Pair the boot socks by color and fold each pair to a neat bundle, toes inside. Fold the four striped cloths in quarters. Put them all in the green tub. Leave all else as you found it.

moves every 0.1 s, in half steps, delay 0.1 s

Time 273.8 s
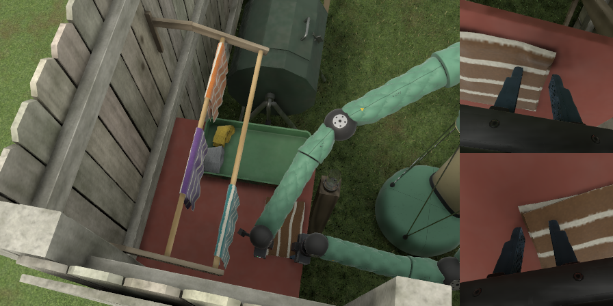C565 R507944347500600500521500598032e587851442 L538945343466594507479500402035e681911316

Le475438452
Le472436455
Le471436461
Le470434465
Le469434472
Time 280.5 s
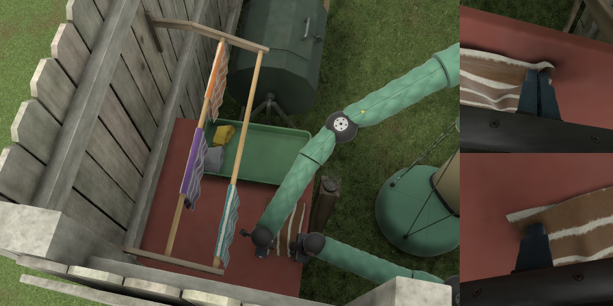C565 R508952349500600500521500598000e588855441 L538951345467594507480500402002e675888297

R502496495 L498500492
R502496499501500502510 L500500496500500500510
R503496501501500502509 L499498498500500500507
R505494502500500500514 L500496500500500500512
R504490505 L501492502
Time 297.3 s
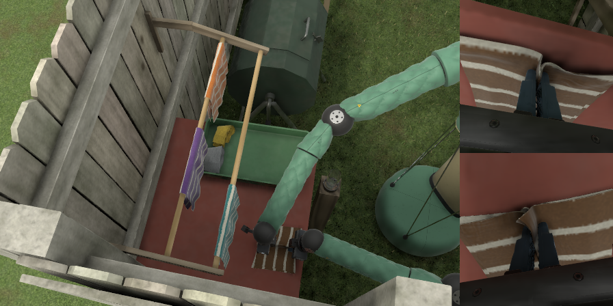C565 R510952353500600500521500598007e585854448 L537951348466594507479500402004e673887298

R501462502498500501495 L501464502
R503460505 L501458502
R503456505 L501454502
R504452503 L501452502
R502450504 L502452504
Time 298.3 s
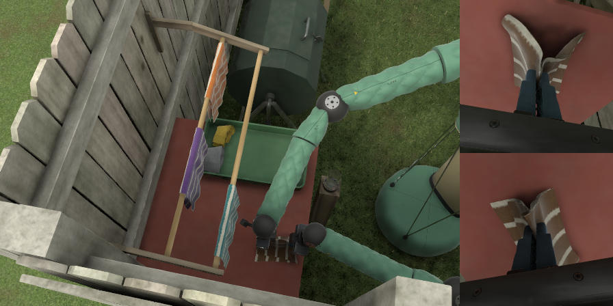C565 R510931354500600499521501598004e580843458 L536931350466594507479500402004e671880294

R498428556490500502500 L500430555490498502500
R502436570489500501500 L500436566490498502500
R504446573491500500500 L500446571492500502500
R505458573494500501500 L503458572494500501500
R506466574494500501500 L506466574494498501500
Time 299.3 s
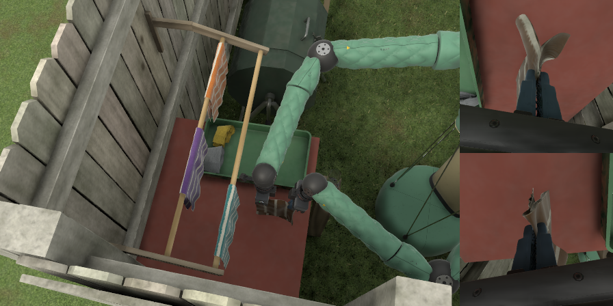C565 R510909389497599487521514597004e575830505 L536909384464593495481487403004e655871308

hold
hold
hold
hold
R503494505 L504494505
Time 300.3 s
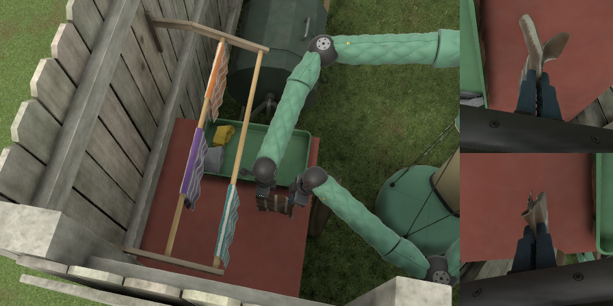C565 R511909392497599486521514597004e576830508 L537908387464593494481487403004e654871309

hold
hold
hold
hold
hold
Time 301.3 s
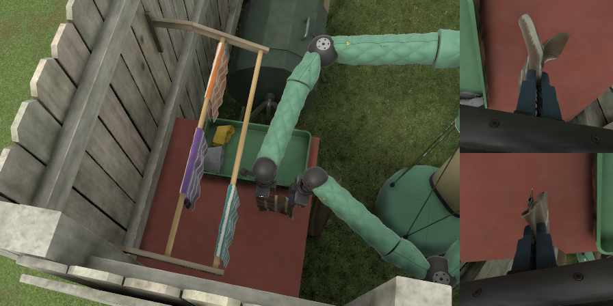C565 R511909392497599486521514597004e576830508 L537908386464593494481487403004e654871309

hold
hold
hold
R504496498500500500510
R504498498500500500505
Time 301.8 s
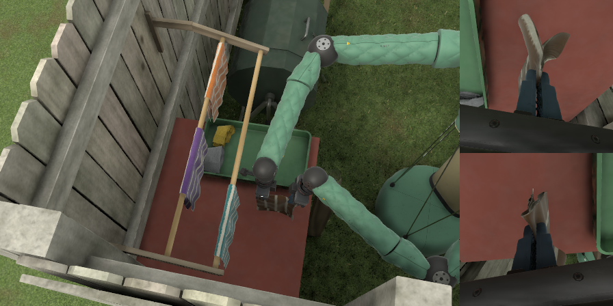C565 R511909392497599486521514597004e576830508 L537908387464593494481487403004e654871309

hold
hold
R503496501500500500508
R503498501
R502502499
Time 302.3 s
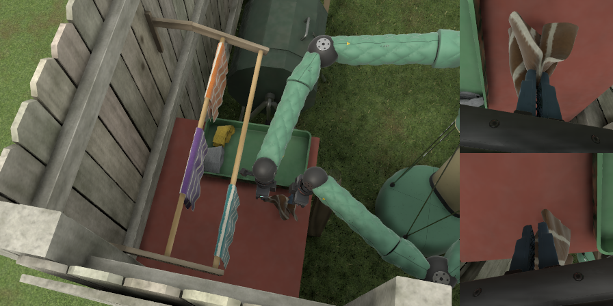C565 R511909392497599486521514597007e576830508 L537908387464593494481487403004e654871309

R504506498
R505508497
R506510499
R506514499
R504518500
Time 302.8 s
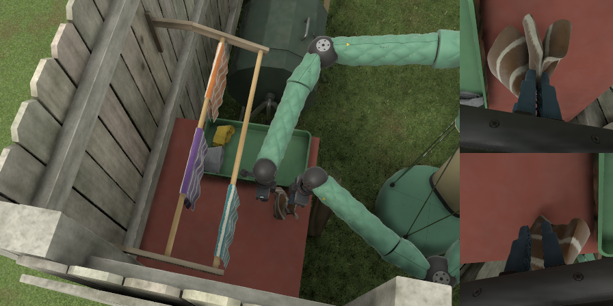C565 R511911392497599486521514597015e576831508 L537908387464593494481487403004e654871309

R505522497500500500503
R505524497
R505520497
R506510499
hold
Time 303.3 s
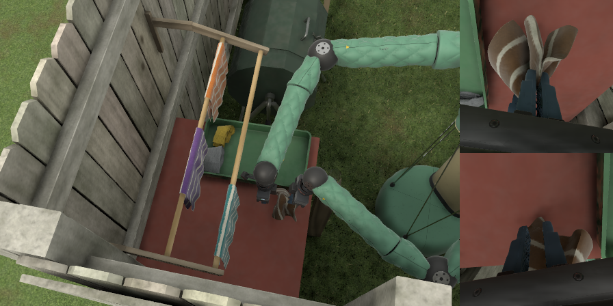C565 R512918392497599486521514597018e576834507 L537908387464593494481487403004e654871309

hold
hold
hold
R502496499
hold
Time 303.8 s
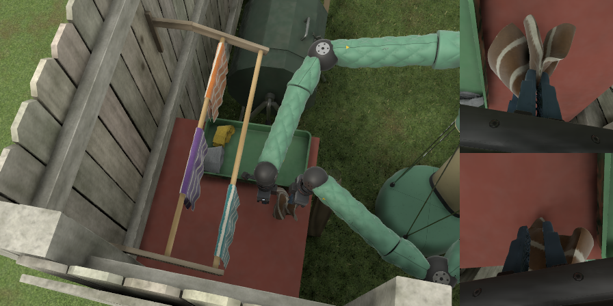C565 R512918392497599486521514597018e576834507 L537908387464593494481487403004e654871309

hold
hold
hold
hold
R503496496
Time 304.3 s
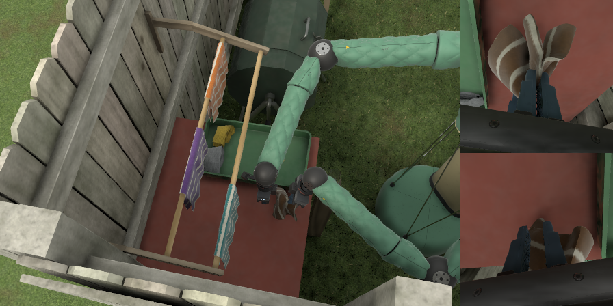C565 R512918392497599486521514597018e576834507 L537908387464593494481487403004e654871309

R505496496
hold
hold
hold
hold
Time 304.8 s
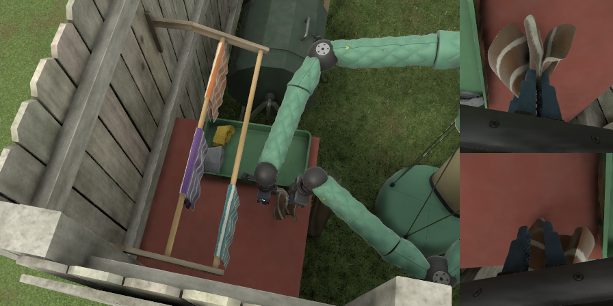C565 R512918391497599486521514597018e576834507 L537908386464593494481487403004e654871309

hold
hold
R492488511500500500503 L503496496502500499500
R482478522500500500505 L502494495504500500500
R479474534 L500492491506500499500
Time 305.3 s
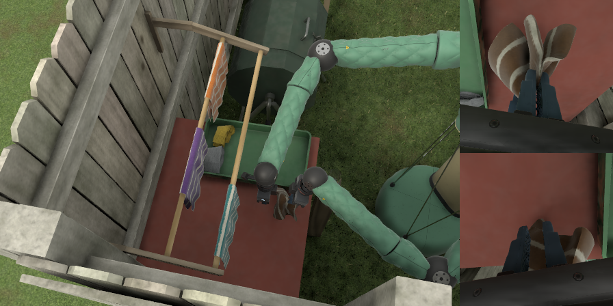C565 R512918391497599486521514597018e576834507 L537908387464593494481487403004e654871309

R484476541 L501492488506502499500
R487478548 L499494485506502499500
R491478551499500503505 L498494481506500499500
R497478563499494503500 L490494474505500497500
R499478578499488503503e510494544 L479494470505500497500
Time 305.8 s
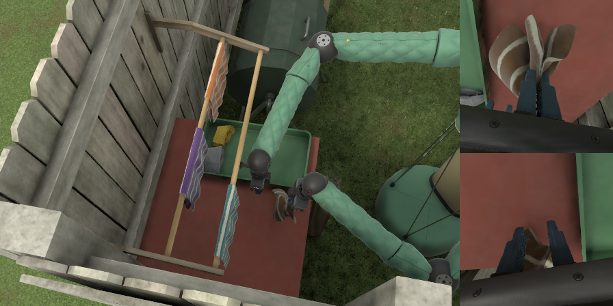C565 R506912403497599486521514597028e577832516 L536907383465594500481493402004e656872307

R504478593497484504500 L464494466506502499500
R508480602497484504503 L453494465506502499500
R512484600497484504500 L447494467506500499500
R516488585499484503500 L447496476504500500500e471482536
R523496569501482506500 L445498486
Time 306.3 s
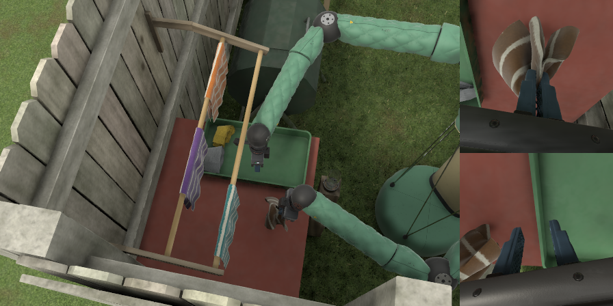C565 R506908427495598483507517598034e583829537 L526907375467594506480499402004e654870309

R533500555504478509504 L441498492501500502500
R540506543505478511500 L440502504
R543506535503478512500 L439504507
R539506526503478512500 L451508508
R527502516504478509500 L469510504
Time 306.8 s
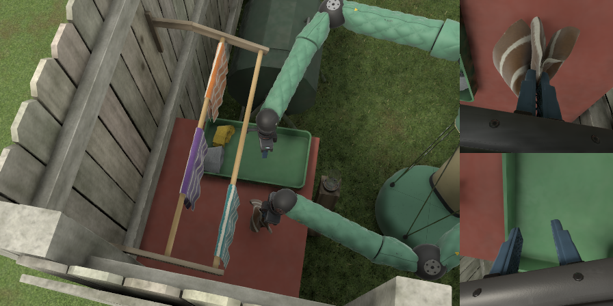C565 R514909442490598484488515598038e590828553 L509908374467594507479500402004e645865320

R518498505503486505500 L490514498
R508496498501494502503 L511518495
L527526492
L533528491
L538528491e513520494
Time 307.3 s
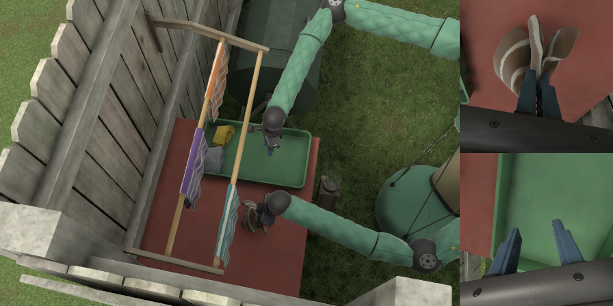C565 R517910444488598484477512596041e592828557 L507914373467594507480500402004e645867322

R503496501 L540528492e514520491
L540526492e515522491
L540524492e514524493
L540522490e514522493
L541522489e517520490
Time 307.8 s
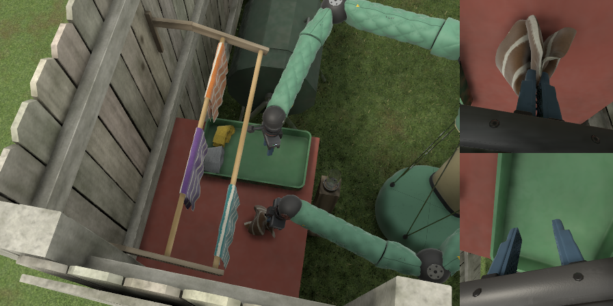C565 R517910444488598484477513596041e592828557 L517921372466594507479499402004e651873315

L543520489
L542518491
L528510494
hold
hold
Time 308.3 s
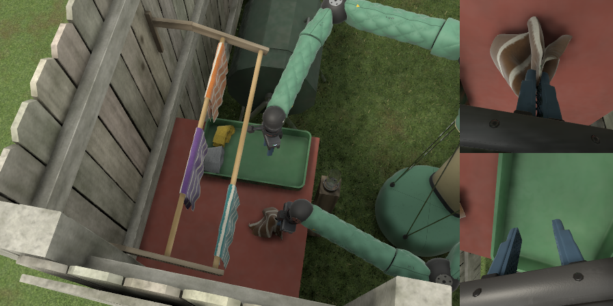C565 R517910444488598484477512596041e592828557 L526927370467594507479500402004e658878308

hold
L504496498
hold
hold
hold
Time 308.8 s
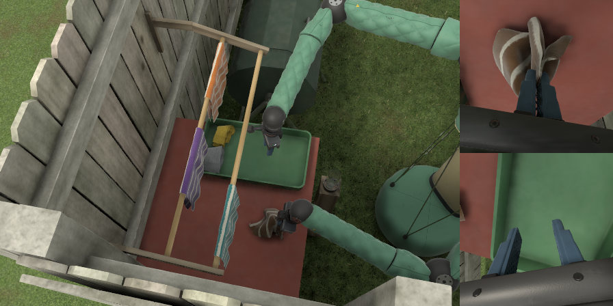C565 R517910444488598484477513596041e592828557 L526927370467594507479500402004e658878308

hold
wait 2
L504502489
L503506479
L504510471
L504510471
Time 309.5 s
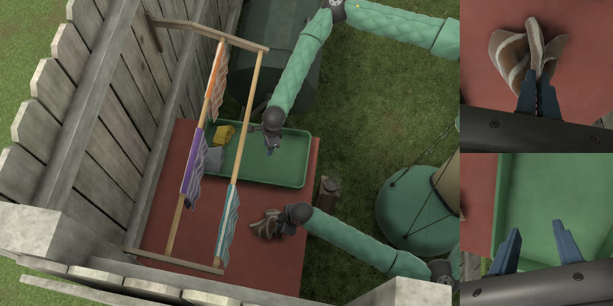C565 R517910444488598484477513596041e592828557 L526928367467594507479500402004e659878307

L504512471
L505512469
L505514469
L506516466
L505516464
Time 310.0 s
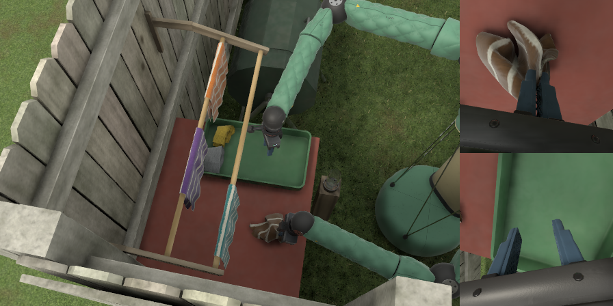C565 R517910444488598484477513596041e592828557 L527932359467594507479500402004e662880305

L505514464
L505508478
hold
hold
hold
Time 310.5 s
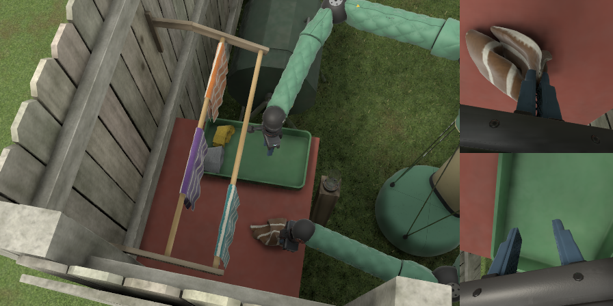C565 R517910444488598484477512596041e592828557 L527935354467594507479500402004e664881303

L502496499
hold
L503498496502500499500
L508506489508502498500
L516516482514502498500
L519520475518502496500
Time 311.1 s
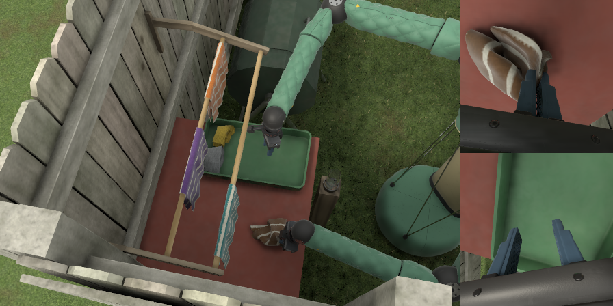C565 R517910444488598484477513596041e592828557 L527936353467594508479501402004e665881302

L520520477518504496500
L517518479518504496500
L517518479518504496500e503510505
L517518479516502497500
L518514476515502495500
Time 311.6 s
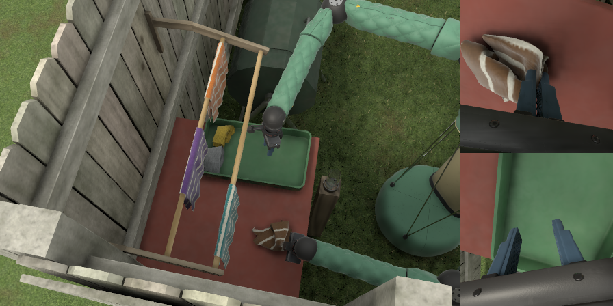C565 R517910444488598484477512596041e592828557 L532942348471593525476518405004e671886299

L518516476515502495500
L516516477515504495500
L514514482514504496500
L511506486514502498500
L507500492
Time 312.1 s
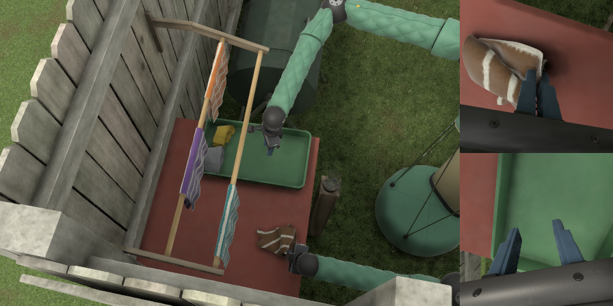C565 R517910444488598484477512596041e592828557 L535947342476589538475532409004e674889298

hold
hold
hold
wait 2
L503498496
L502498495
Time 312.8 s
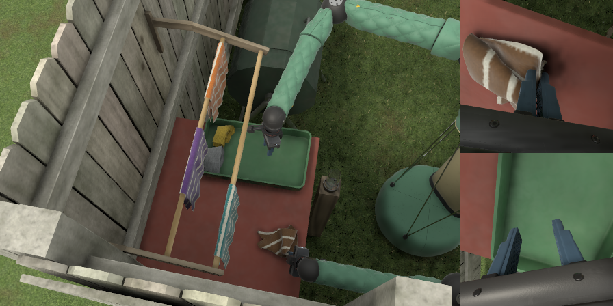C565 R517910444488598484477513596041e592828557 L536947341476588541475535410004e675890298

L503498496
hold
hold
hold
R506496475500490504500
R507498450501478506500e474504455
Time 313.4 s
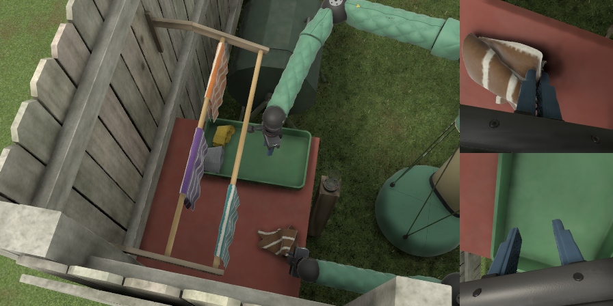C565 R517910444488598484476512596041e592828557 L536947341476588541475535410004e675890298

R511498435501472506500
R514498436499472507500
R518502439499472507500
R519502438499470507497
R520502435499470507500
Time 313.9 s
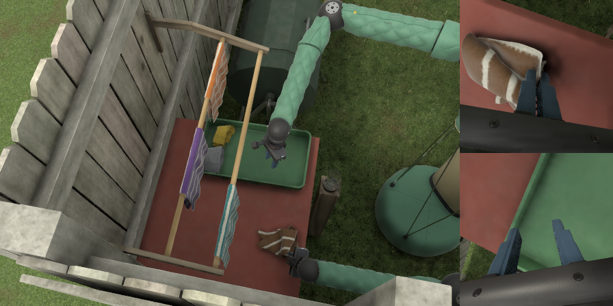C565 R520911428486597481453511588041e588829549 L536948341476588541475535410004e675890298

R520502435499472507500
R522502434499472507500e475510443
R524504433499472507500e476506445
R529506431497472508500
R531508430493474508500
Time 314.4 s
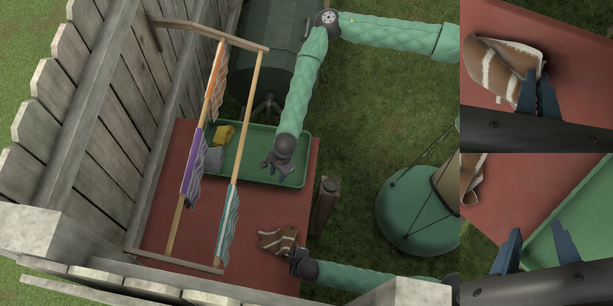C565 R525913411486596476431508572038e584830539 L536948341476588541475535410004e675890298

R535512428491474509500
R538518427492474511500
R544522424494472510500
R546526423493472508500
R547530421491472509500e486534438
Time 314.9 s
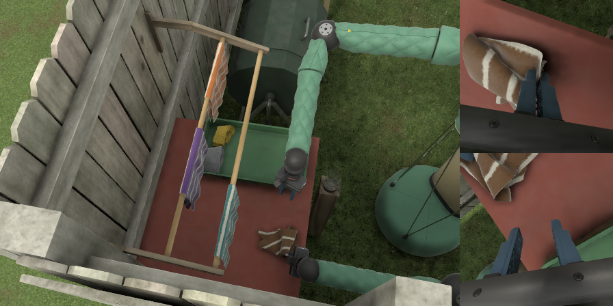C565 R534917395485593467417506555038e581835530 L536947341476588541475535410004e675891298

R545534426491474509500e488528442
R546536428492474511500e490534441
R541538432492474511500e492542442
R537540434491472509500
R530542437493474508500
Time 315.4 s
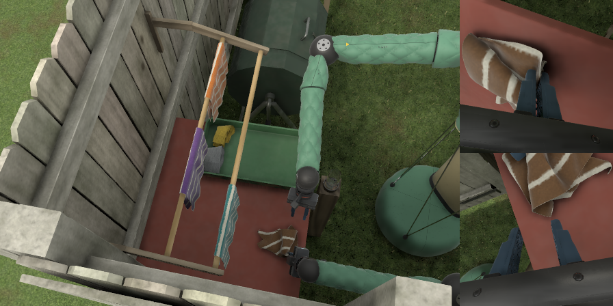C565 R546928374488589456405502530038e579842518 L536947341476588541475535410004e675890298

R527556439496484506500
R523568441
R518568449
R513558463e503542441
R507534481e501524460
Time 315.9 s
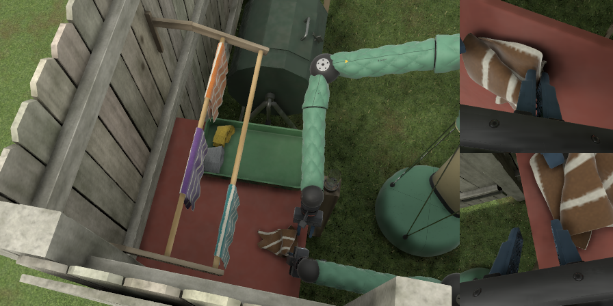C565 R551944359490587453402500521038e579853504 L536948341476588541475535410004e675890298

R498510496
R490496502
R485496505
R477498508
R471498509
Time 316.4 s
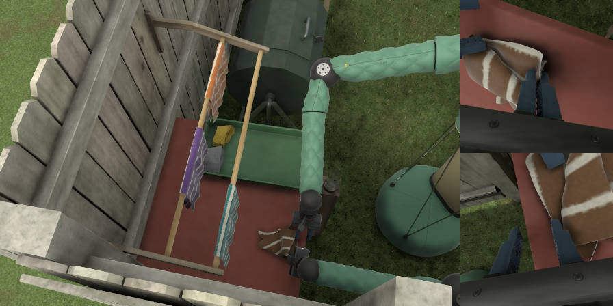C565 R549948358489587453402499521038e579855501 L536947341476588541475535410004e675890298

R462498509
R459496511
R475496507
R491496504
hold
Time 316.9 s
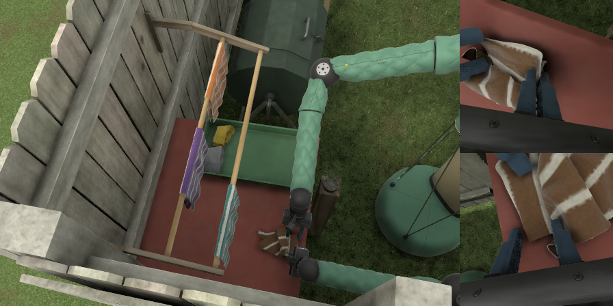C565 R540948360490587453402500521038e579855501 L536948341476588541475535410004e675890298

hold
R507500497500500500496
R507506492500500500494
R507508492
R505506496
R504506498
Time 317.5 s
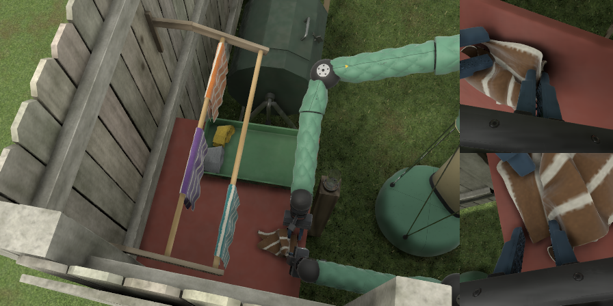C565 R541949359490587452402500521032e579856500 L536947341476588541475535410004e675890298

R504506500
R504506500
R504506500
hold
hold
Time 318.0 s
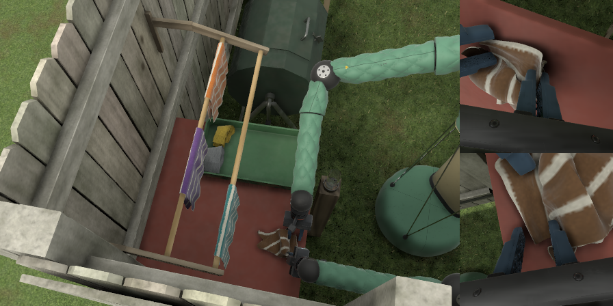C565 R541950359489587452402499521032e580857499 L536947341476588541475535410004e675890298

R504504500499500498496
hold
R503506501502500499495
R503506501502500499500
R501504502501500497494
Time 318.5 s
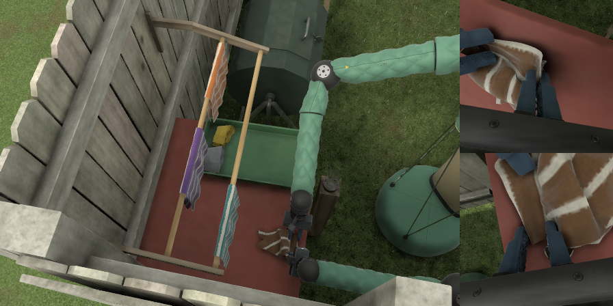C565 R541950359489587452402499521024e580857499 L536948341476588541475535410004e675890298

R499504503
R499506503500500500497
R497506504
R499504503502500499495
R496504502
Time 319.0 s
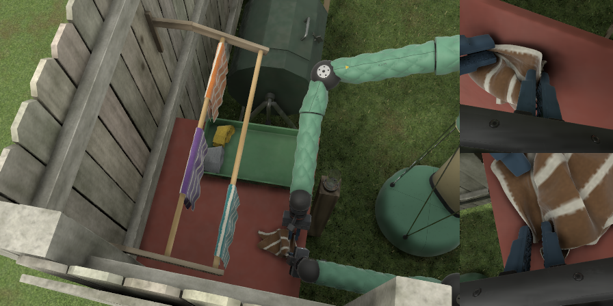C565 R540950359489587452402499521015e580857500 L536947341476588541475535410004e675890298

R496506502502500499497
R497506504500500500500
R499504503500500500497
hold
R501504502
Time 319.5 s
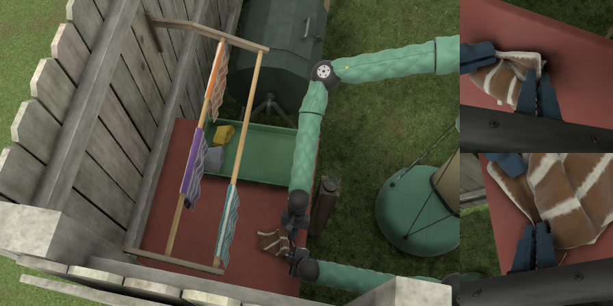C565 R539950359489587452402500521004e580857499 L536947341476588541475535410004e675890298

R501502502
hold
R501502502
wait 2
L502496499499500498510
L502496499499500498507
hold
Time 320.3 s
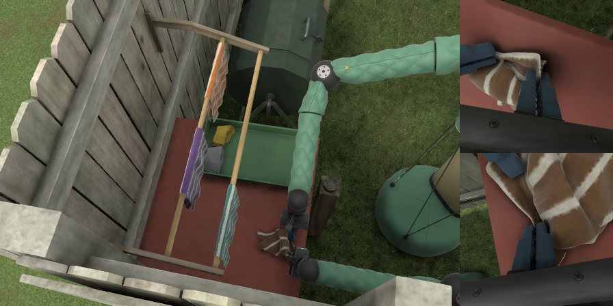C565 R538950359489587452402500521003e580857499 L536947341476588541475535410004e675890298

hold
L502494499501500502511
hold
L504486494500500500506
R503500501 L505472487
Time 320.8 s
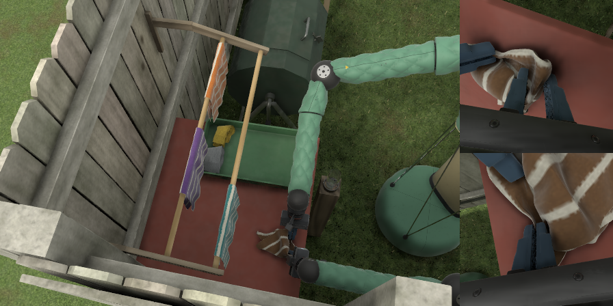C565 R538950359489587452402500521003e580857499 L536947340476588541475535410025e675890298

R503498501 L509458481500500500503
R503496501 L513448476
R503490501 L516448477497504504500
R502482504503500501500 L516458482490512511500
R501474506504502503500e495486485 L516468486485516516500
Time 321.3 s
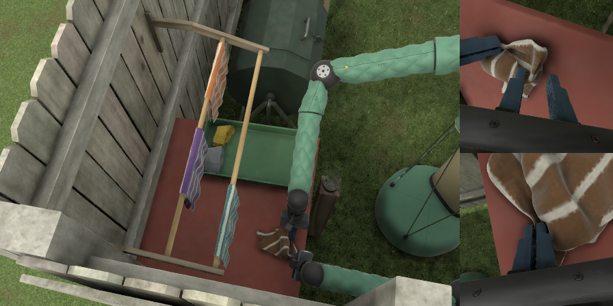C565 R538950360489587452402500521003e580856500 L538938336476588541474534410028e677887293

R502464508504502505500 L515470489484518518500
R500456509 L516472488484518518500
R499452512504500505500 L516476488483518519500e508486483
R498446514504502505500 L517476490483520519503
R498446514 L515474491483520519500
